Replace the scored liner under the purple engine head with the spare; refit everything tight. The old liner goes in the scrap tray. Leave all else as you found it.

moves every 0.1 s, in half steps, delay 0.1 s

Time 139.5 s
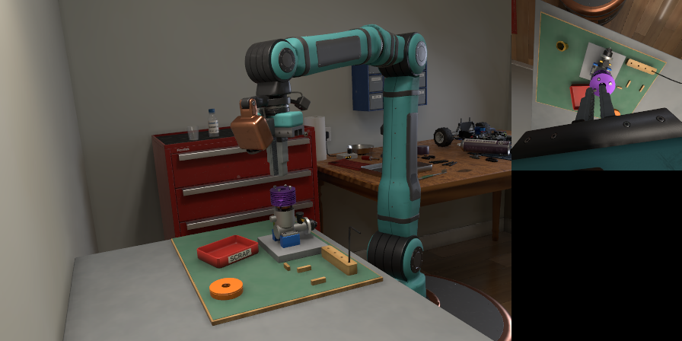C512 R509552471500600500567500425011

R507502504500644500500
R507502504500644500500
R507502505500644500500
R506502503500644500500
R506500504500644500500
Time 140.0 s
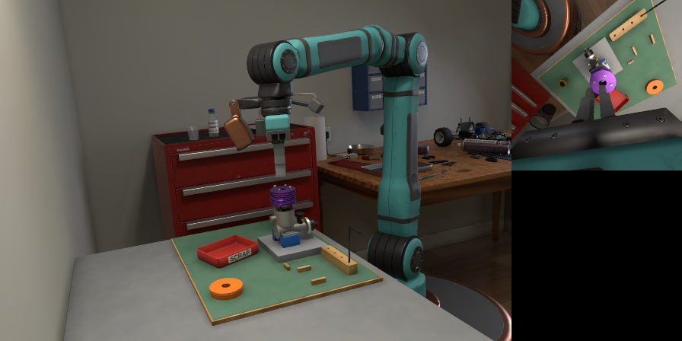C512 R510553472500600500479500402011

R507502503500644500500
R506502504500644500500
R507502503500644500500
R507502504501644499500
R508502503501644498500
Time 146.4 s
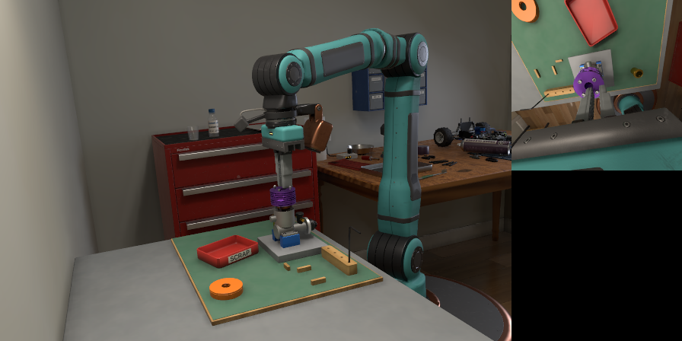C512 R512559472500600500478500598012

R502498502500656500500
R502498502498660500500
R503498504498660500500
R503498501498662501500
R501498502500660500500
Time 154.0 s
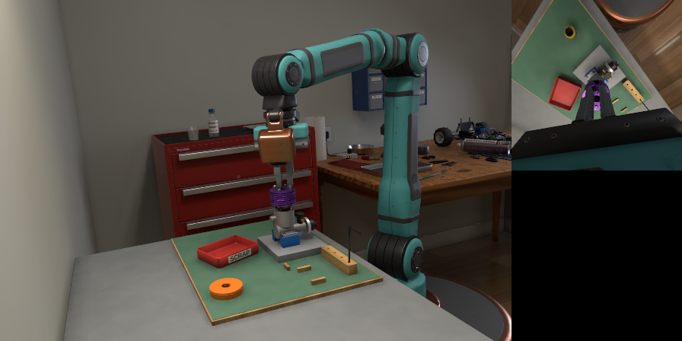C512 R512559472500600500593500463012

R501498502500660500500
R501498502500660500500
R502496501502662501500
R502496501502662501500
R502496501500660500500
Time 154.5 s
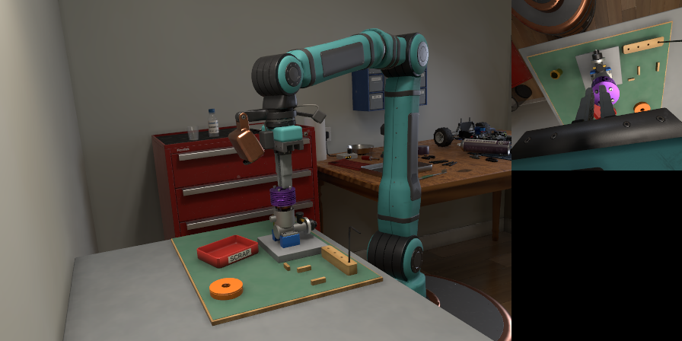C512 R512559472500600500515500401012

R502498500500660500500
R502498502500660500500
R501498502500660500500
R501498502500660500500
R501498501500660500500
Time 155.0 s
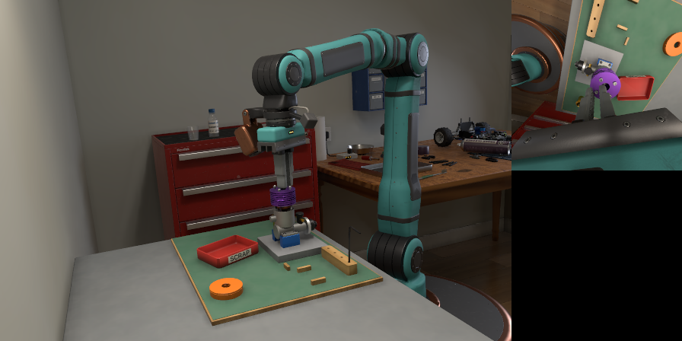C512 R512559472500600500423500437012

R502498501500662500500
R502498501500662500500
R502498502500654500500
R502498502500614500500
R500498502500568500500
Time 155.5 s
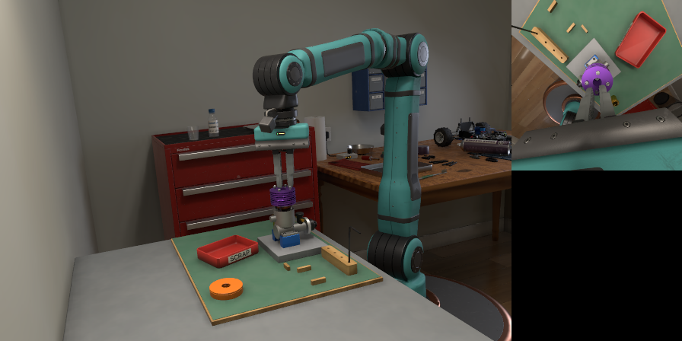C512 R512559472500600500406500534012

hold
hold
hold
hold
R503498501500454500489
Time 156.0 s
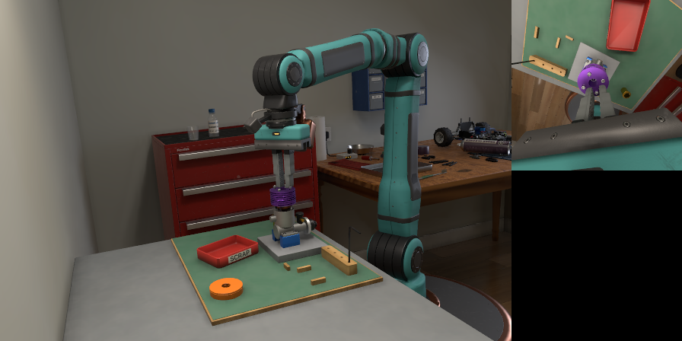C512 R512559472500600500415500552012

R503498501500408500500
R501498502500368500500
R501498502500350500500
R500498502500342500500
R500498502500340500500
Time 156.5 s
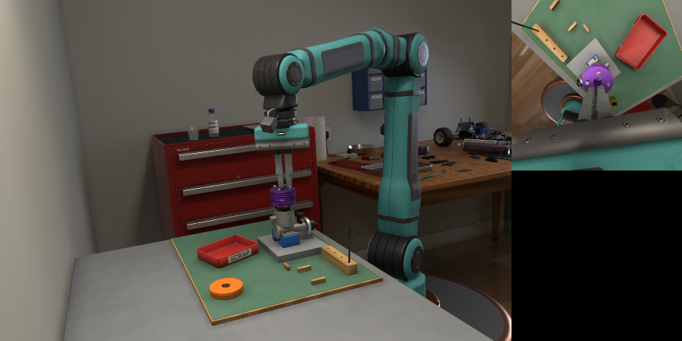C512 R512559472500600500400500491006

R500498502500340500500
R499498502499340502500
R499498502499340502500
R499498501499340501500
R500498500498338501500
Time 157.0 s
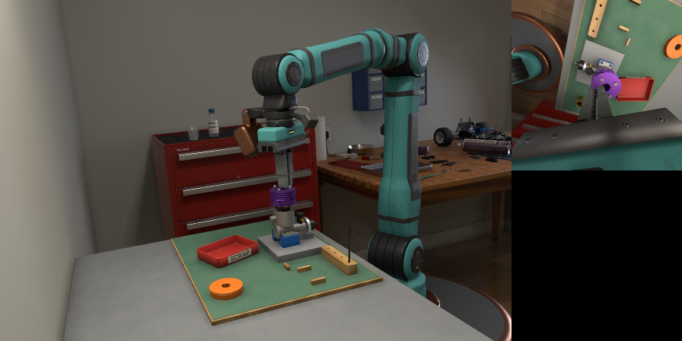C512 R512559472501600500457501410006

R500498500498338501500
R500498500498338502500
R500498500498340502500
R500498500498340501500
R500498500497340501500
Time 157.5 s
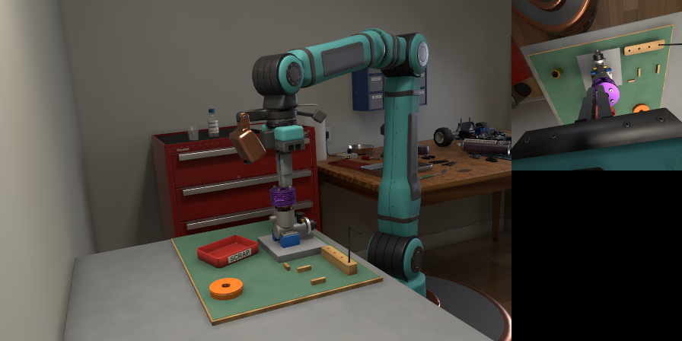C512 R512559473500600501556500417006

R500498500499340502500
R500498500498340501500
R500498500500340500500
R500498500500340500500
R500498500500338500500
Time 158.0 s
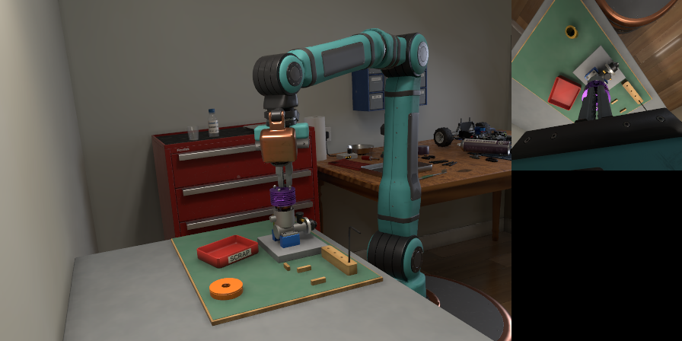C512 R512559473500600500600500507006

R500498498500338500500
R501498498500338500500
R501498498500340500500
R501498499499340499500
R502498499500340500500
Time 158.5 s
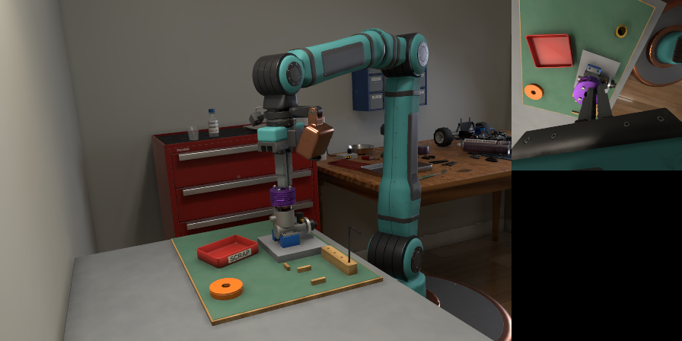C512 R512559473500600500544500590006

R502498499500340500500
R502498500500346500500
R502498500500386500500
R502498501500438500510
R502498501500516500506
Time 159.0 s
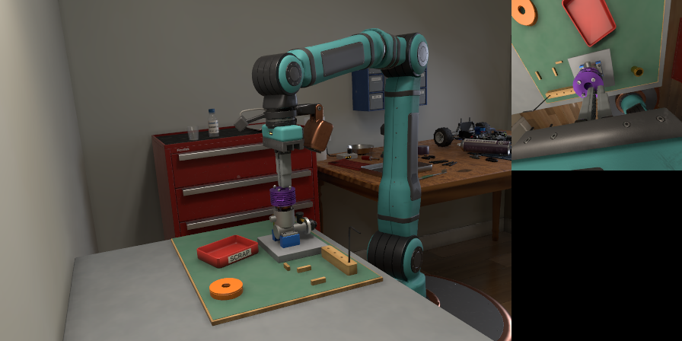C512 R512559472500600500454500589006

R502498501500580500500
R502498501500626500500
R501498503500648500500
R502498502500658500500
R502498502500660500500
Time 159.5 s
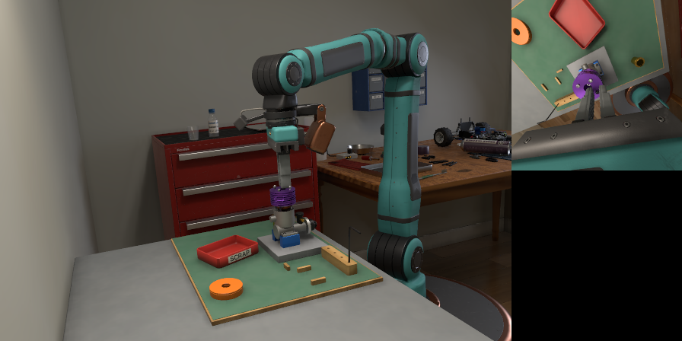C512 R512559472500600500507500600012

R502498502500662500500
R503498501500662500500
R501498502500662500500
R501498501499660501500
R502498501499660502500
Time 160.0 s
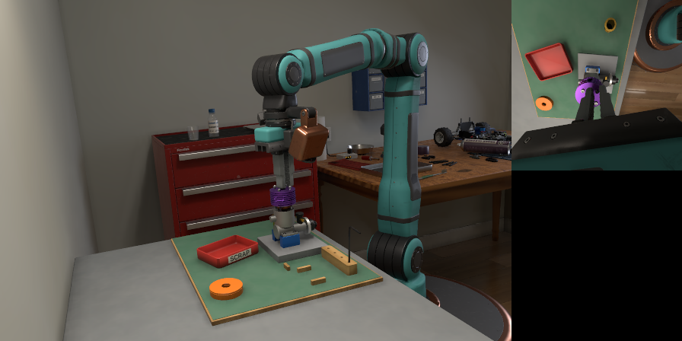C512 R512559472500600500590499543012

R501498503499660502500
R502498502500662500500
R502498502500662500500
R502498501500662500500
R503498501500660500500
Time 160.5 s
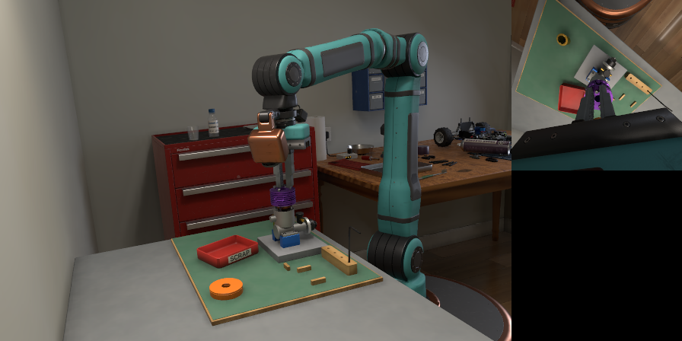C512 R512559472500600500583500444012

R501498502500660500500
R502498501500660500500
R501498503500662500500
R501496502500662500500
R502496502500662500500
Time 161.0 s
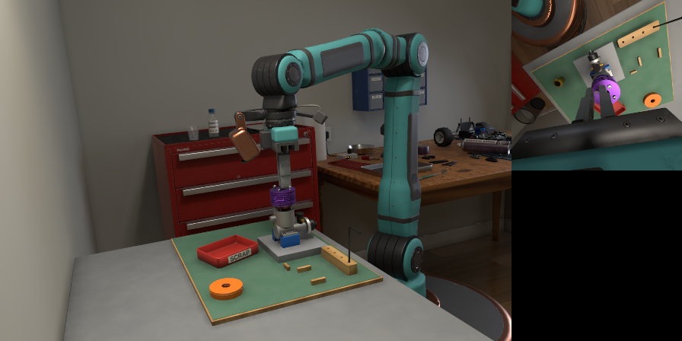C512 R512559472501600500494500400012

R502496502500660500500
R503498501502660499500
R501498502502652499500
R501498501501614501500
R502498501502570501500
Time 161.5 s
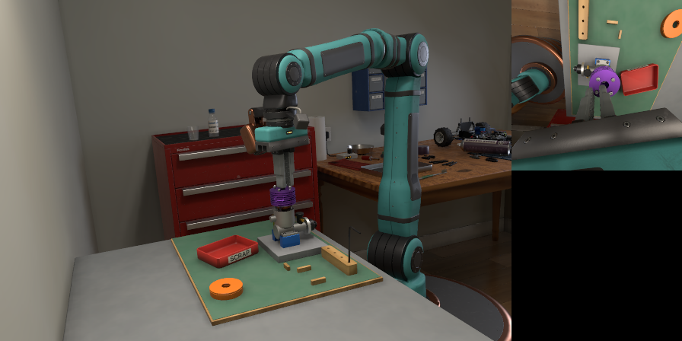C512 R512559472500600500411500454012

R502498501
hold
hold
hold
hold
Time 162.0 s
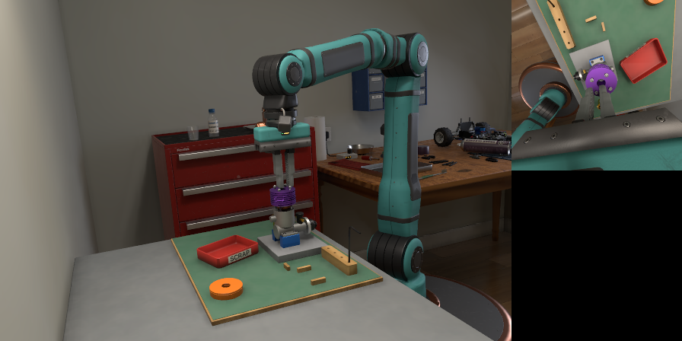C512 R512559472500600500404500474012

R501498502498454499489
R501498502498406499500
R501498502500366500500
R501498503500348500500
R502498501500342500500
R500498500499340501500
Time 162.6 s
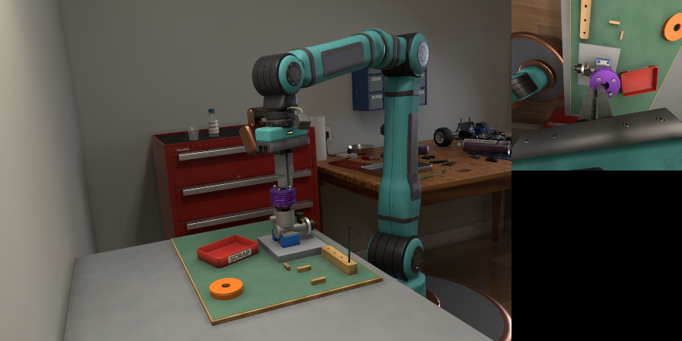C512 R512559472500600500439500421005

R500498500498340501500
R500498500498340501500
R500498500498338500500
R500496500498338500500
R500496500498338501500
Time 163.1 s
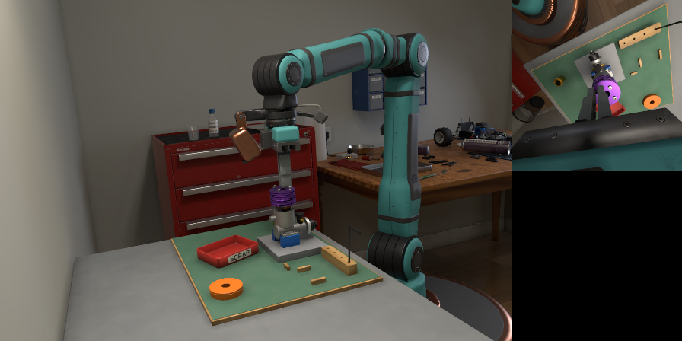C512 R512559472500600501537500407005

R500496500497340501500
R500496500499340502500
R500496500498340501500
R500496500498338501500
R500496500498338500500
